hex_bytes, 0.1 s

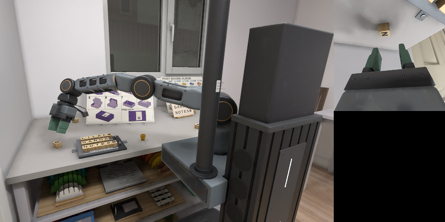R -460 292 738, -22 89 -40, 90 2 -45, 45. Base. Camera 1119, 1 26 97, 100 -3 0

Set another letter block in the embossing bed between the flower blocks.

8227F38568207E184B7F5800800800
